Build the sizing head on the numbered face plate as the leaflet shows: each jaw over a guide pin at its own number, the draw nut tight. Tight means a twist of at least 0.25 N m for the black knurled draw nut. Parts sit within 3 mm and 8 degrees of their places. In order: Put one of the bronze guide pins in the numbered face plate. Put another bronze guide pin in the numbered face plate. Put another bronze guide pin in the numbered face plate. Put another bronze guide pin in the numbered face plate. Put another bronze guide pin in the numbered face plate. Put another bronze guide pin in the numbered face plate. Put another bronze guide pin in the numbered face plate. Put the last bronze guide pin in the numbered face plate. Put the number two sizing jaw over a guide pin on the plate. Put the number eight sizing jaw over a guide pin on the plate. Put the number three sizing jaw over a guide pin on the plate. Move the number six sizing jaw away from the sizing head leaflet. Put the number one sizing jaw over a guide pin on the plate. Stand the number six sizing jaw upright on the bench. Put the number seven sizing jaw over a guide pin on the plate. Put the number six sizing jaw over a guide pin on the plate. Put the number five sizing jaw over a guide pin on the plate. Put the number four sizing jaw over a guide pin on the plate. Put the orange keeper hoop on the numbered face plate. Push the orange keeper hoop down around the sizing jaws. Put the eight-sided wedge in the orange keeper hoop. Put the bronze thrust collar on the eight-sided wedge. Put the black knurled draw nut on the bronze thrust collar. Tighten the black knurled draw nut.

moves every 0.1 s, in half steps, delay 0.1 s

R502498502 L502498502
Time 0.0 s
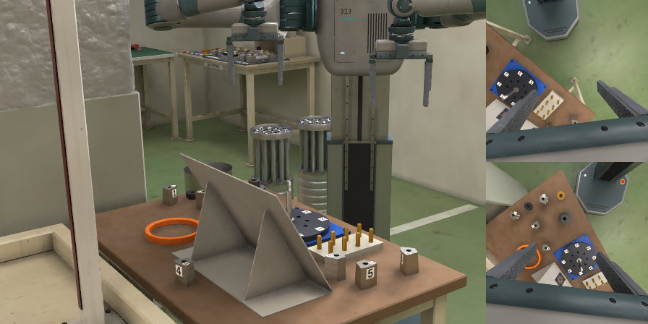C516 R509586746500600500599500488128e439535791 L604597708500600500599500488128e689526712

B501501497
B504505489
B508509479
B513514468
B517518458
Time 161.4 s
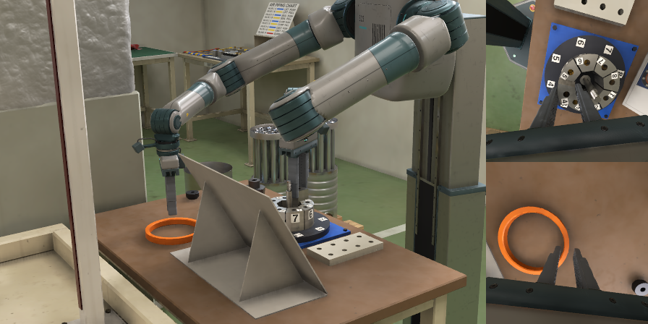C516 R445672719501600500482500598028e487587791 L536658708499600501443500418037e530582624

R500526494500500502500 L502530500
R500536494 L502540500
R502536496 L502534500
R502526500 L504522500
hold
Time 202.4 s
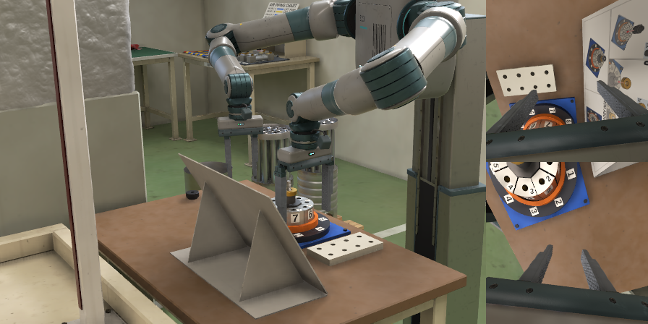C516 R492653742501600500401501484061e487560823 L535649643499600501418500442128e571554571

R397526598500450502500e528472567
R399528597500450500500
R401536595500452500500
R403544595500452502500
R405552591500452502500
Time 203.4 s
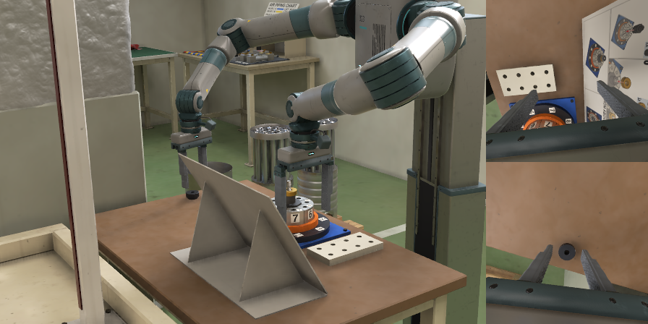C516 R456671775501600500429500430061e495560838 L534649643499600501418500442128e571554571

R496502506
hold
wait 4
R502498498
R502498496
hold
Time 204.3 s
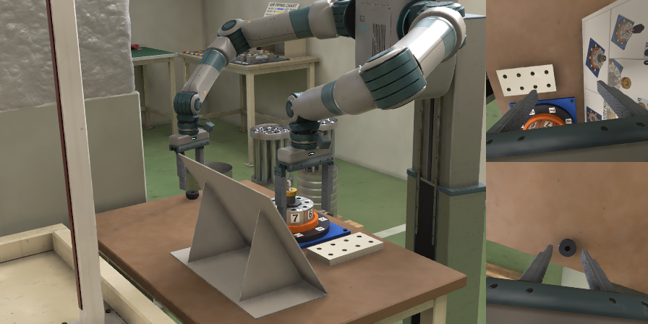C516 R455671776500600500430500429061e495560838 L534649643499600501418500442128e571554571

hold
hold
R502516500
R504534500
R504548500e491522476
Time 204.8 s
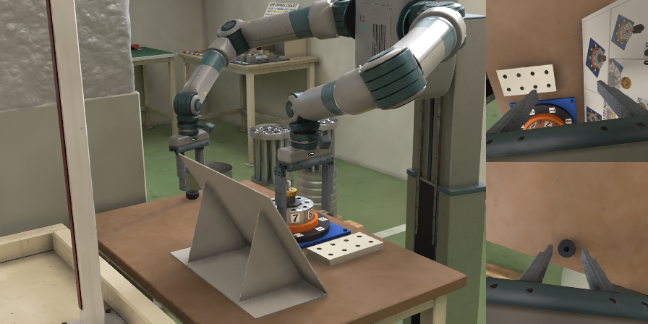C516 R455674775500600500430500429061e495561837 L534649643499600501418500442128e571554571

R504548500
R502532500
hold
hold
R504500500500500500460
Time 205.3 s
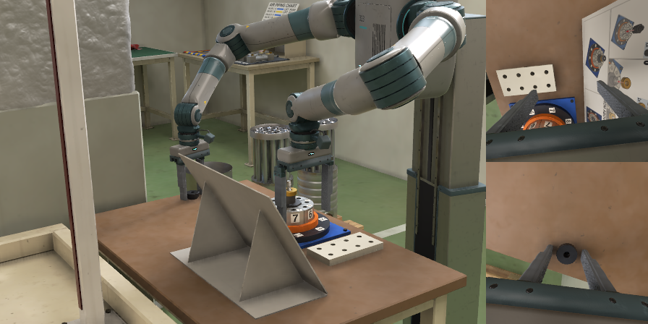C516 R455680775500600500430500429061e494564834 L534649643499600501418500442128e571554571

R502500500500500500460
R502498500500500500460
R502498500500500500490
R502494500500498500490
R506476496500496500490
R513454487500494500500
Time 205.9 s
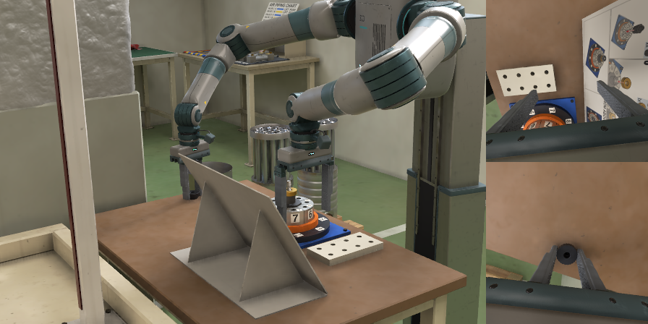C516 R456680775501600500430500428042e494564834 L534650643499600501418500442128e571554571

R530432468500486502500
R547418451500476500500
R565414434500466500500
R574416424500460500500
R580424418502458500500
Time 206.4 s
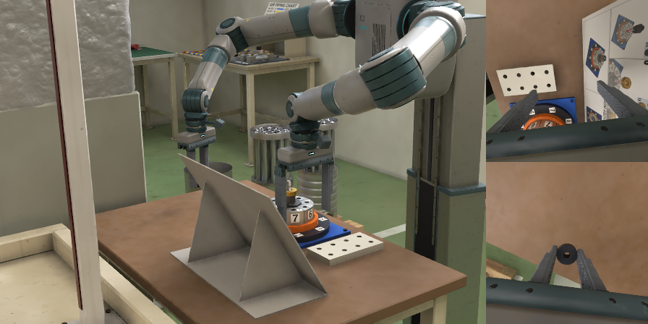C516 R465665766500600500444499417042e493557836 L535649643499600501418500442128e571554571

R584430413502456500500e472472459
R585440411500454498500e467474446
R589450409500452498500
R591460409500452498500
R591464407500452498500
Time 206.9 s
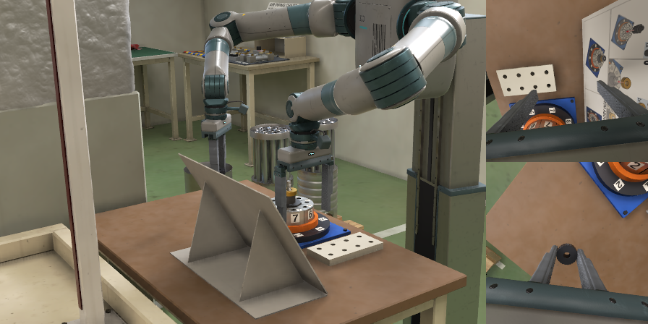C516 R482653747500600500473500404042e487552825 L534649643499600501418500442128e571554571

R591466407500452500500
R591464407500452500500
R591466407500452500500e466494394
R591466407500452498500e468488390
R591466407500452498500e474490379
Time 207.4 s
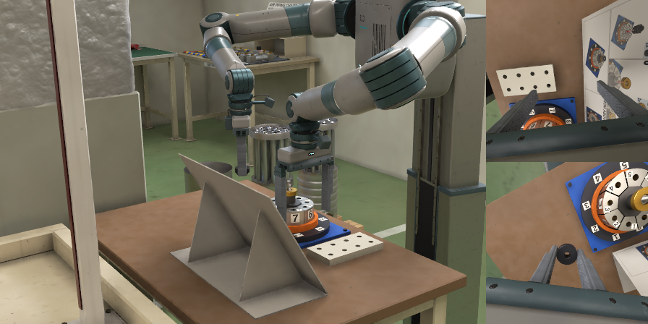C516 R502646726500600500510500401042e480551805 L534650643499600501418500442128e571554571

R591466407500452498500e477488377
R589466409498452500500e485492375
R589470409498452500500e491488368
R587476411500454500500
R584484415500456500500
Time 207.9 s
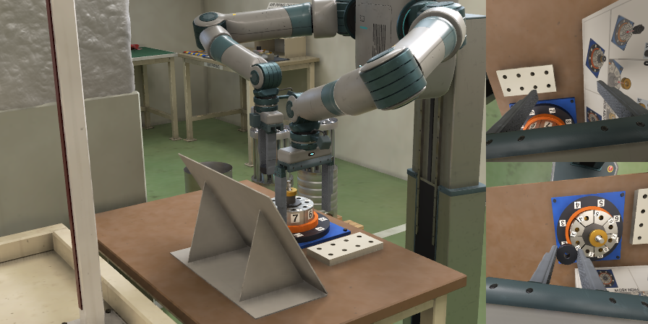C516 R520640707500600500543501410042e477549779 L535650643499600501418500442128e571554571

R572494430500462500500
R555504445498468498500
R534506468498480498500
hold
R508500498
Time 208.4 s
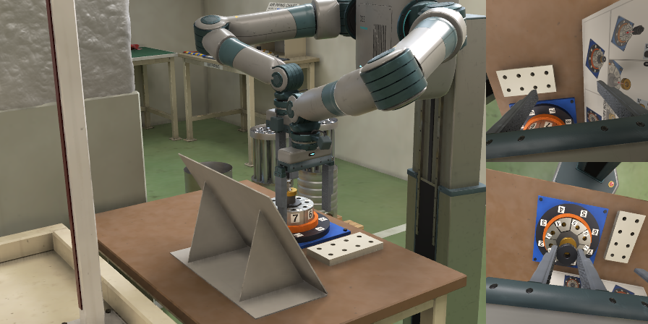C516 R528641698500600500558500418042e479551763 L535650643499600501418500442128e571554571

hold
hold
hold
hold
hold
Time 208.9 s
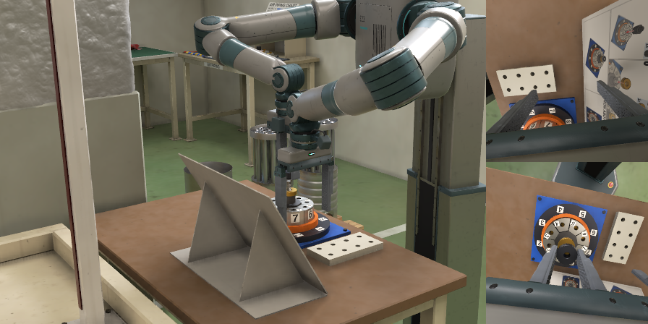C516 R529641698500600500558500419042e479551762 L535650643499600501418500442128e571554571

R500498506
hold
R500498506
hold
hold
hold
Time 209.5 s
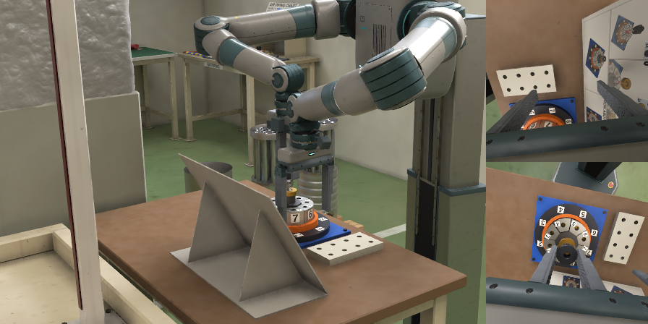C516 R529641698500600500558500418042e479551763 L535650643499600501418500442128e571554571

R502504504
R502512504
R502522504
R500526504
R500530504
R502530502500506502500
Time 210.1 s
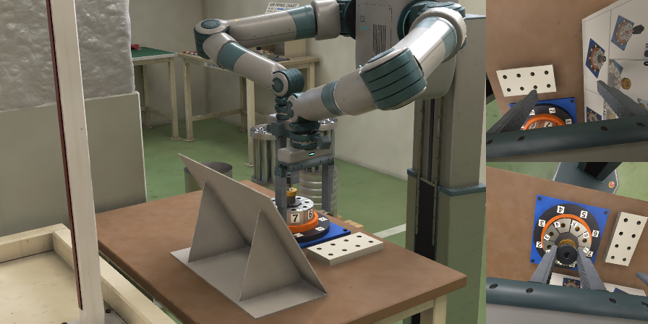C516 R528646699500600500558500418042e479554763 L535650643499600501418500442128e571554571

R502520502500544502500
R502510502500586500500
R502502504500618500500
R502502504500632500500e507548520
R502502504500636500500
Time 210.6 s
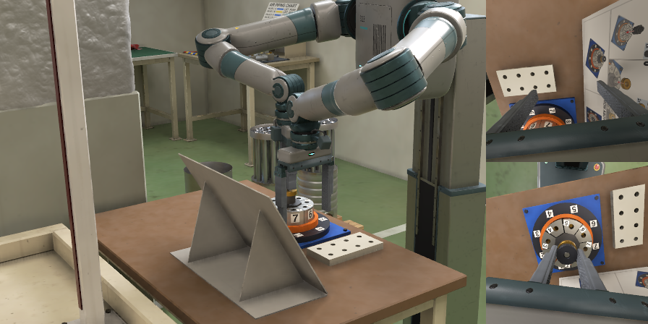C516 R528648698500600500506500400042e480562765 L535649643499600501418500442128e571554571

R502502504500638500500
R502502504500640500500
R502502504500640500500
R502502504500640500500
R502502504500640500500e515552517
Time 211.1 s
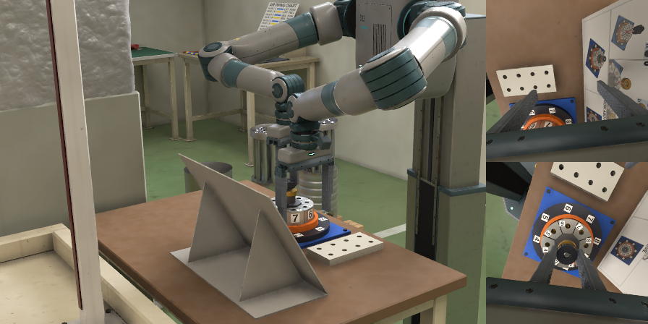C516 R528648698500600500421500439042e482573769 L535650643499600501418500442128e571554571

R502500504500640500500
R502500504500640500500
R502500504500640500500
R502500504500640500500
R502500504500638500500
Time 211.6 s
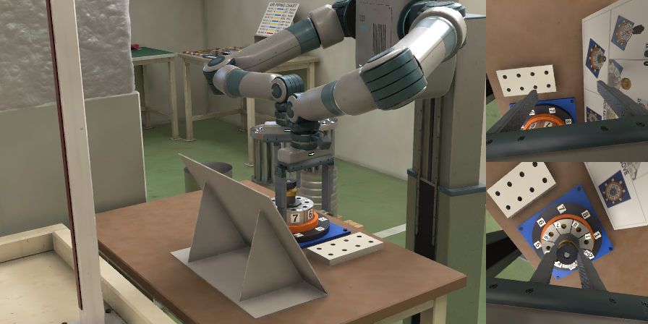C516 R528648698500600500405500532042e486584772 L535650643499600501418500442128e571554571

R502500504500638500500
R502500504500638500500e526554509
R502500504500640500500
R502500504500640500500
R502500504500638500500
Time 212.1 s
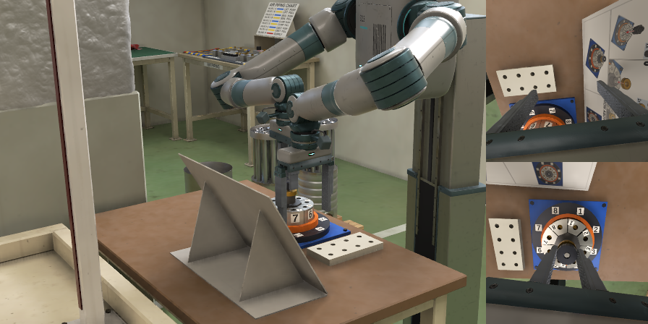C516 R528648698500600500475500597042e492596773 L535650643499600501418500442128e571554571

R502500504500638500500
R502500504500632500500
R502500504500596500500
hold
hold
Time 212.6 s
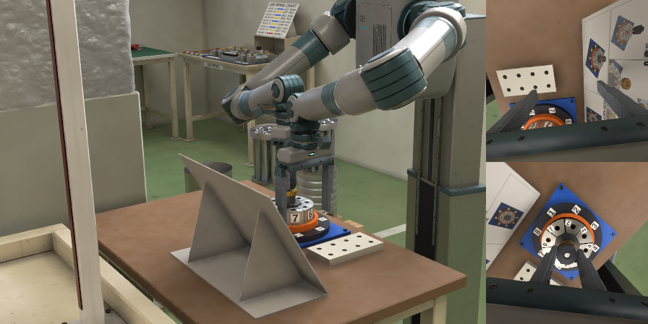C516 R528648698500600500551500586042e499606774 L535649643499600501418500442128e571554571

hold
hold
R502500504500500500500
hold
R502500504500500500512
hold
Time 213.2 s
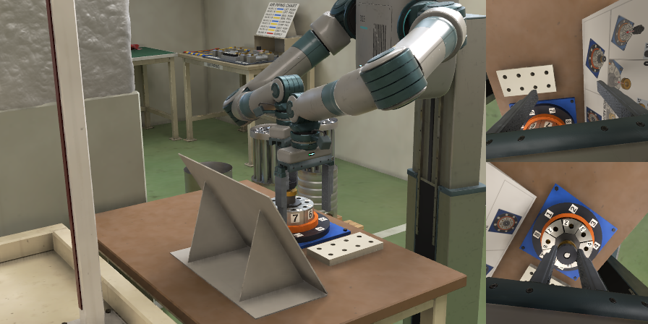C516 R528648699500600500553500585054e499607774 L535650643499600501418500442128e571554571

hold
hold
R502500502500490500500e488484499
R502500502500476500500e472462499
R502500502500446500500e460444500
R500500502500410500500
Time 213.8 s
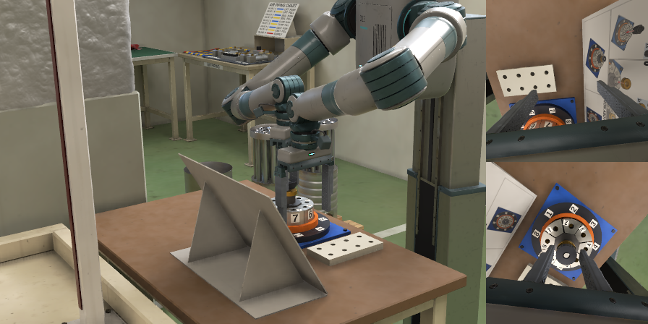C516 R529649699500600500546500589054e496602774 L535650643499600501418500442128e571554571

R500500502500380500500
R500498502500364500500
R500498504500358500500
R502498504500356498500e466432496
R502498504500356498500
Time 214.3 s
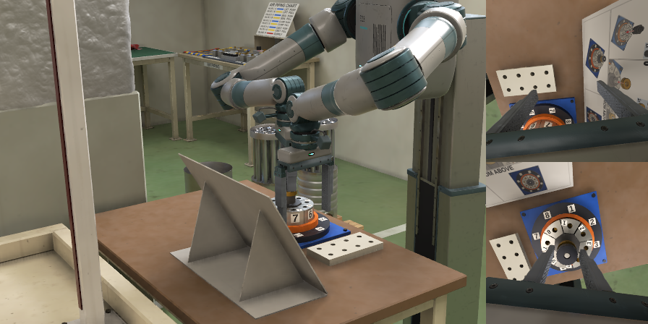C516 R528649698499600500463499593054e489590772 L535650643499600501418500442128e571554571

R502498502500356498500
R500498502500354500500
R500498502500354500500
R500498504500356500500
R502498504500362498500e486460495
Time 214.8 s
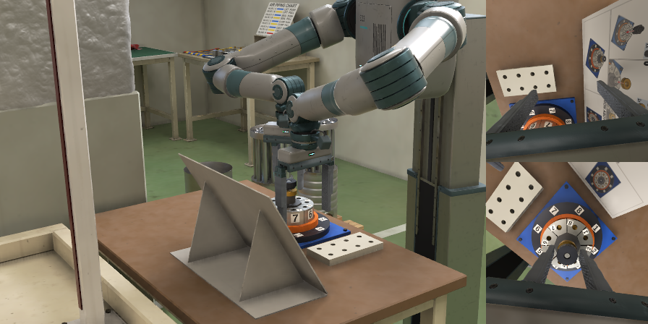C516 R528649698499600500401499516054e484577770 L535650643499600501418500442128e571554571

R502498504500364498500
R502498502500362498500
R502498502500358500500
R502498502500356500500
R502498502500356500500
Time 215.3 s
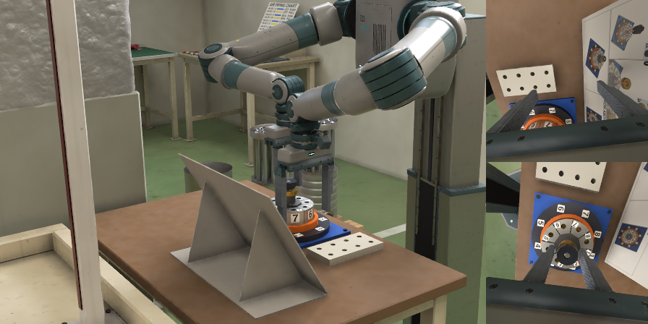C516 R529649699499600500440500420054e481568767 L535650643499600501418500442128e571554571

R502498502500356498500e489442483
R500498504500356498500
R500498504500354500500
R500498504500354500500
R502498502500354500500
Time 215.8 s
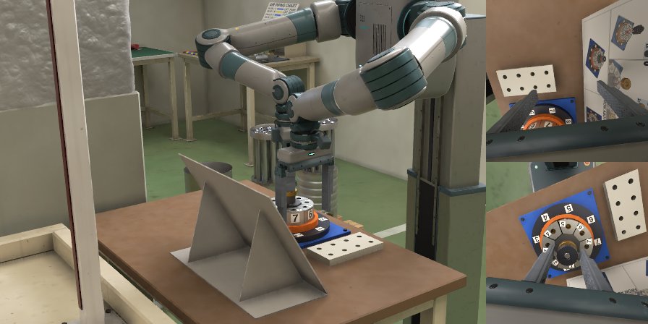C516 R529649699500600500538500407054e479557763 L535650643499600501418500442128e571554571

R502498502500356500500
R502498502500356500500e497444478
R502498504500354500500
R500496502500354500500
R500498502500372500500
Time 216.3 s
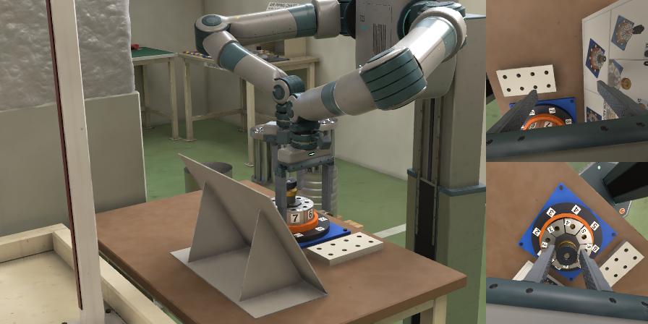C516 R529649699500600500599500485054e479547758 L535650643499600501418500442128e571554571

R500498502500414500500
hold
R502498504
R502498504500496500460
R502498504500500500460
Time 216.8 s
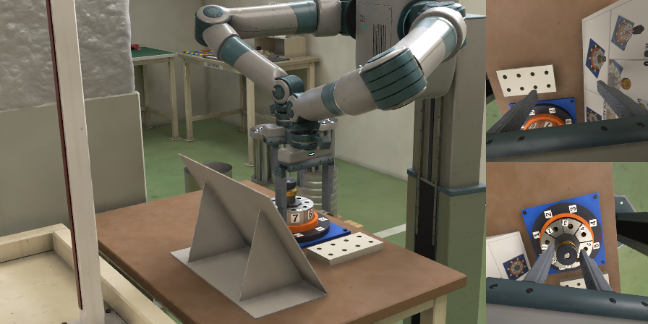C516 R528649699500600500597500522041e480543756 L535650643499600501418500442128e571554571

R502498502500500500460
hold
R502498502500516500500
R502498502500558500500
R502498502500598500500e497530518
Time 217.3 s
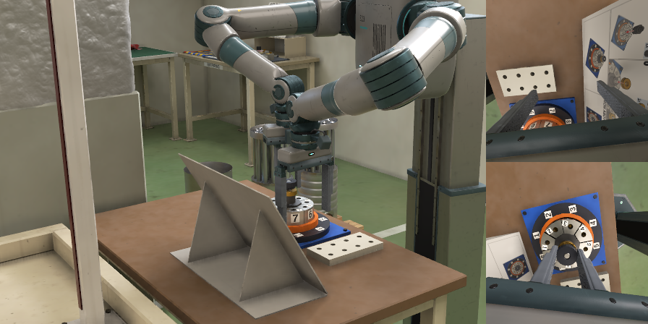C516 R528649699500600500599500513041e479544756 L535650643499600501418500442128e571554571

R502498502500626500500
R502498502500636500500
R502498502500640500500
R502498502500640500500
R502498502500640500500
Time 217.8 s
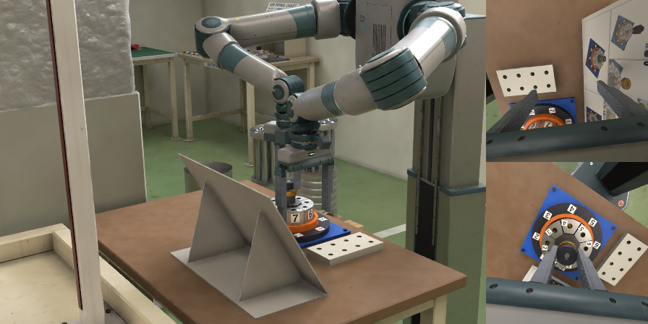C516 R529649699500600500569500428041e479554761 L535650643499600501418500442128e571554571

R502498502500640500500e501546526
R500498502500642500500
R500498504500642500500
R500498504500642500500
R500498504500640502500
